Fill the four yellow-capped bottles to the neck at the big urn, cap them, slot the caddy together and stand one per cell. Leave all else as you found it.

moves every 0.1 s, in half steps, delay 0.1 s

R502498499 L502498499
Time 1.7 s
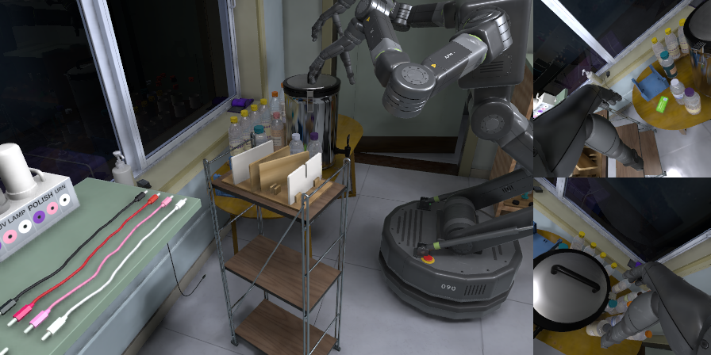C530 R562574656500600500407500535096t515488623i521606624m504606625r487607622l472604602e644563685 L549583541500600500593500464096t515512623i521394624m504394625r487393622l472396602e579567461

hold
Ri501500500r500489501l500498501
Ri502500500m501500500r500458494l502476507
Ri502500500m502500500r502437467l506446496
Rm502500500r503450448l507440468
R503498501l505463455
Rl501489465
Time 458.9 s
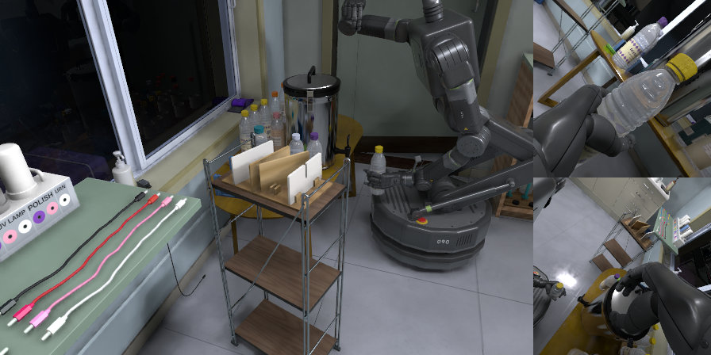C530 R590563654500600500466500406034t515523624i524571625m506571625r490540566l478539559e598571730 L607712620435501576576503565027t516479624i524425628m504449615r488449617l472409608e682653564

R503498496
hold
hold
hold
hold
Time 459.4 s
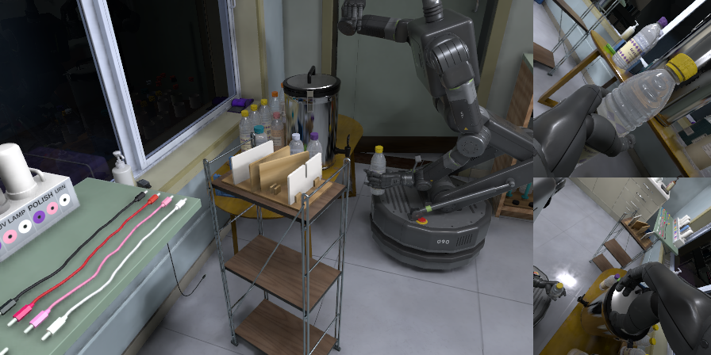C530 R590563654500600500466500406034t515523624i524571625m506571625r490540566l478539559e598571730 L607712620435501576576503565027t516479624i524425628m504449615r488449617l472409608e682653564

B502503502
B504509505
B507516508
B510522511
R499498494 B513528514
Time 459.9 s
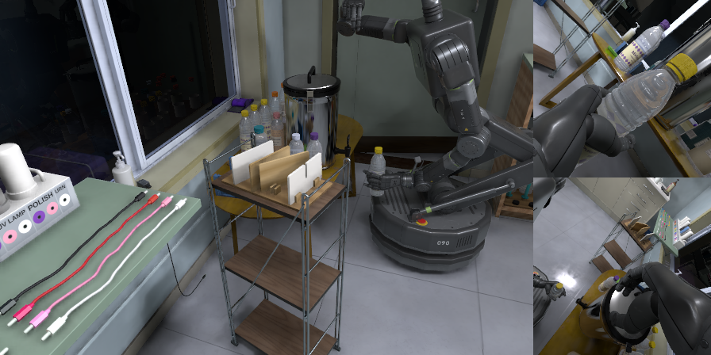C530 R589563651500600499467499406034t515523624i524571625m506571625r490540566l478539559e595571726 L605711617434502575575503566027t516479624i524425628m504449615r488449617l472409608e681653561

B516534517
B518539520
B520545523
B522549526
B524553527
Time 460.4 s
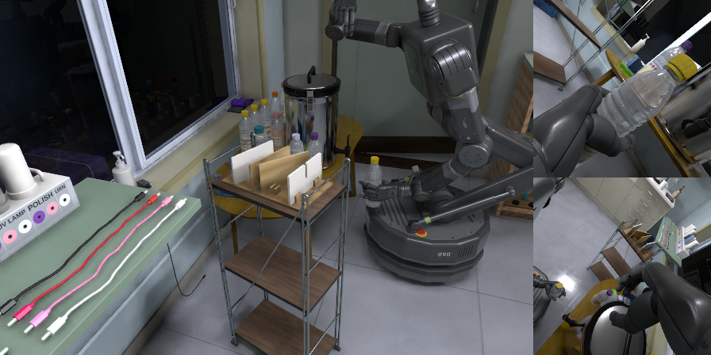C530 R577563629500600500473500404034t515523624i524571625m506571625r490540566l478539559e577571702 L596712596429501571571503570027t516479624i524425628m504449615r488449617l472409608e674653543

B525557529
B527561531
B528563533
B529565533
B529566534
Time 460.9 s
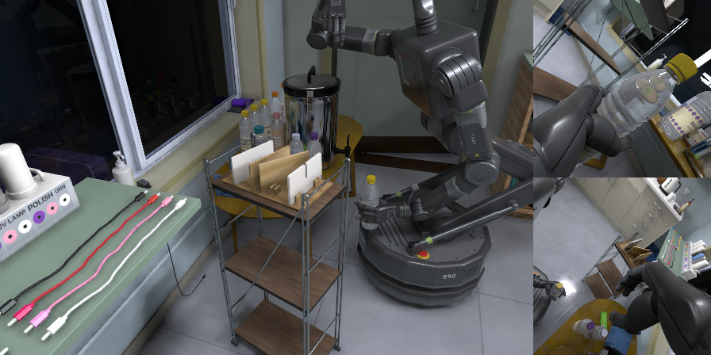C530 R559563584500600500485500401034t515523624i524571625m506571625r490540566l478539559e552571660 L582711554421501562562503578027t516479624i524425628m504449615r488449617l472409608e666653513

B529567535
B530568535
L502498499 B529567534
B529566533
B528563532
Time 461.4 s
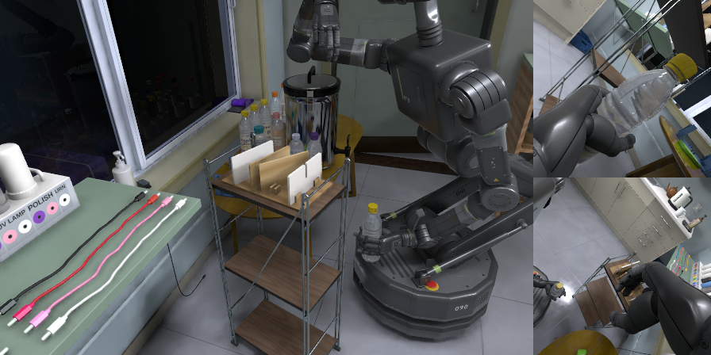C530 R546563534500600500498500400034t515523624i524571625m506571625r490540566l478539559e529571609 L572712507414501551551503586027t516479624i524425628m504449615r488449617l472409608e661653478

B527561531
B526558531
B524554528
B523551526
B521546523
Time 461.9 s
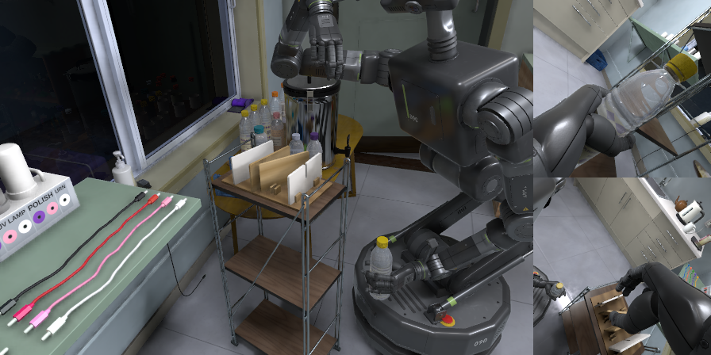C530 R540563492500600500508500400034t515523624i524571625m506571625r490540566l478539559e515571561 L569712469409501542542503591027t516479624i524425628m504449615r488449617l472409608e661653447

B518541521
B516535518
B514530516
B511524513
B508517509
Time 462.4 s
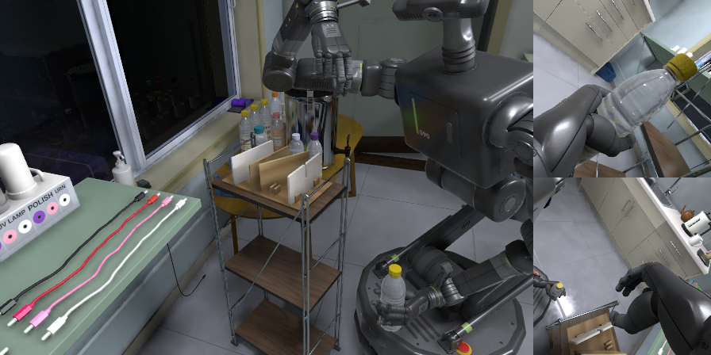C530 R539563458500600500517500401034t515523624i524571625m506571625r490540566l478539559e508571529 L569712437406501534534503594027t516479624i524425628m504449615r488449617l472409608e662653425

B505511505
hold
hold
hold
hold
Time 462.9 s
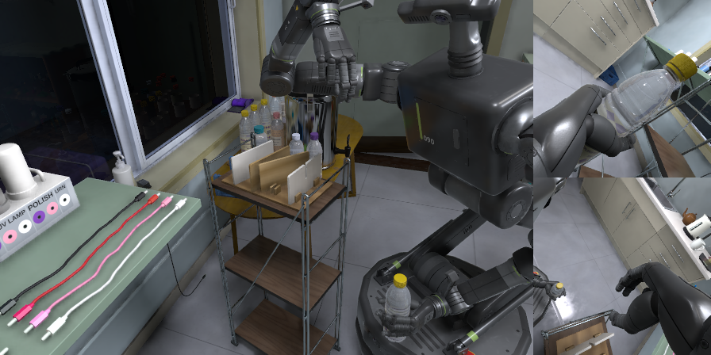C530 R539563451500600500518500402034t515523624i524571625m506571625r490540566l478539559e507571521 L570712430405501532533503595027t516479624i524425628m504449615r488449617l472409608e663653420

hold
hold
hold
hold
R490516510499496503500e504504534 L500498500500500500500
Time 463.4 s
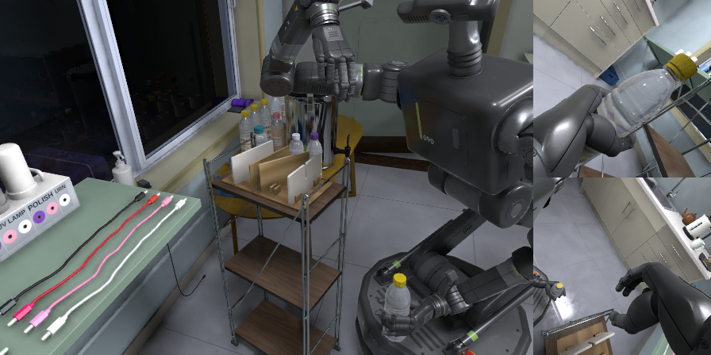C530 R538563451500600500518500402034t515523624i524571625m506571625r490540566l478539559e507571521 L570712430405501532532503595027t516479624i524425628m504449615r488449617l472409608e663653420

R475534520498494508500e507520555
R459554533497490511500e510542570
R453564539495488512500
R444574543496486514500
R438578546497484515500
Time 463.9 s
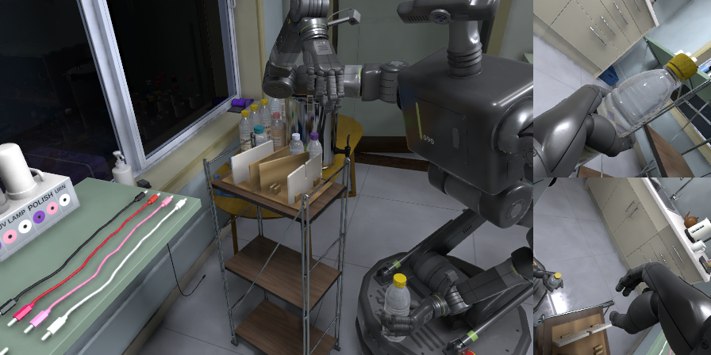C530 R531573456494600498524499403034t515523624i524571625m506571625r490540566l478539559e509578533 L570712430405501532532503595027t516479624i524425628m504449615r488449617l472409608e663653420

R437582547497484515500
R438582546495484516500
R442578544495484516500
R447570542496486514500
R455560535498488513500
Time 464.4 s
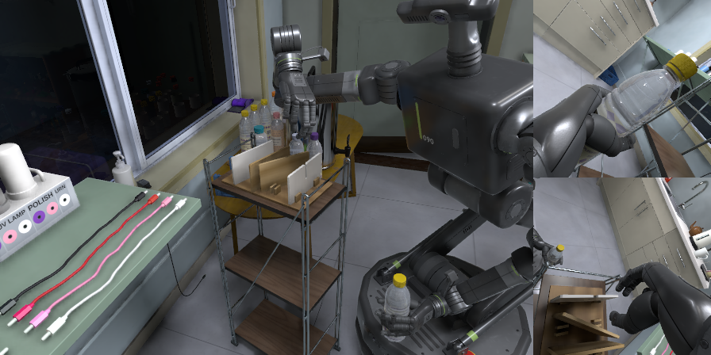C530 R515592468483598492537499407034t515523624i524571625m506571625r490540566l478539559e518594551 L570712430405501532532503595027t516479624i524425628m504449615r488449617l472409608e663653420

R463548529498490510500
R481526515
R492510506499498503500
hold
hold
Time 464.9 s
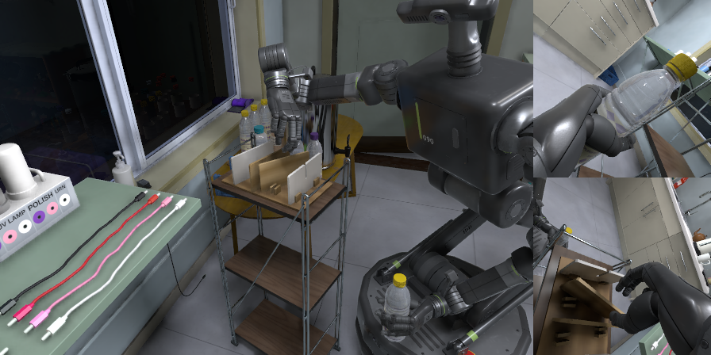C530 R507603474477597489543500410034t515523624i524571625m506571625r490540566l478539559e524598559 L570712430405501532532503595027t516479624i524425628m504449615r488449617l472409608e663653420

hold
R491500505500490500500t500505500i500495500m500495500
R481502510500478500500
R469504514500468500500i500494500m500495500
R466506518500464500500t500504500i500495500m500495500
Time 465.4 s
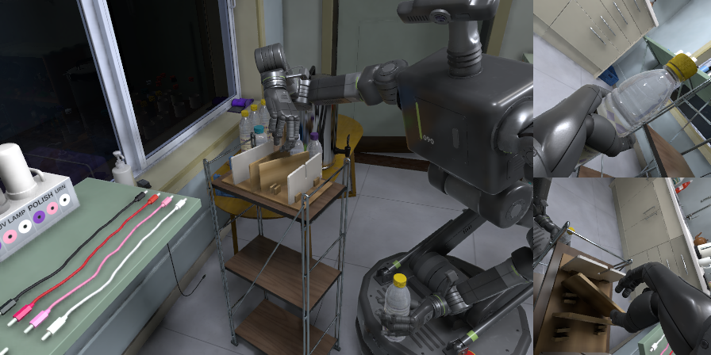C530 R506603475478597487549500413027t515526624i524568626m506567625r490540566l478539559e524599559 L570712430405501532532503595027t516479624i524425628m504449615r488449617l472409608e663653420

R466506518500466500500t500504500
R472506515502470499500t500504499i499497499m500497499r500500499
R482502509503482501500t500501500i500499500m500499500r500501500
hold
hold
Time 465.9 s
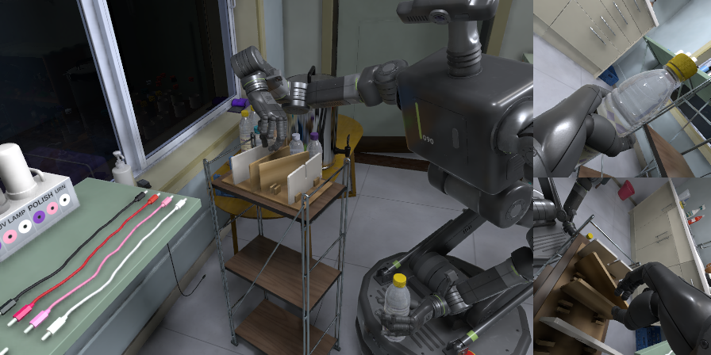C530 R498605478482597483569500428016t515531624i523562625m506562625r490540566l478539559e522600554 L570712430405501532532503595027t516479624i524425628m504449615r488449617l472409608e663653420

hold
Rt500501500
hold
hold
R502496499
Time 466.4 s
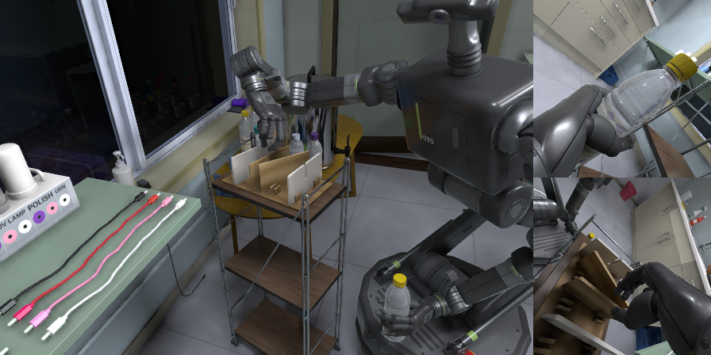C530 R498605478482597483569500428017t515531624i524562626m506562626r490541566l478539559e521600554 L570712430405501532532503595027t516479624i524425628m504449615r488449617l472409608e663653420

hold
R502496499
hold
hold
R505510502
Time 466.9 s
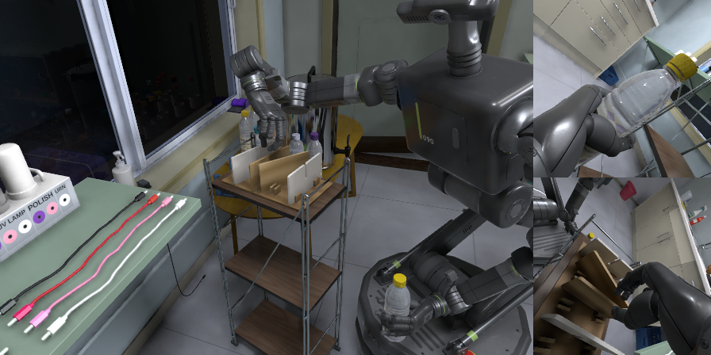C530 R498605478481597483569501428016t515531624i524562626m506562626r490541566l478539559e521600554 L570712430405501532532503595027t516479624i524425628m504449615r488449617l472409608e663653420

R506524503498498501500
R506534503
R503536501
R502534499
R502528499501500502500
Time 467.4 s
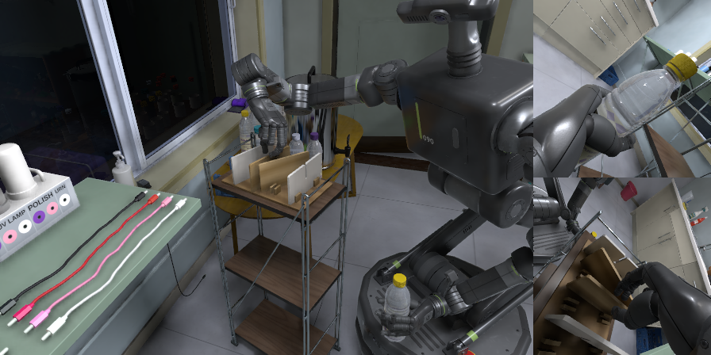C530 R498611479481597482570500428016t515531624i524562626m506562626r490541566l478539559e524602557 L570712430405501532532503595027t516479624i524425628m504449615r488449617l472409608e663653420

R503516501
hold
hold
hold
hold
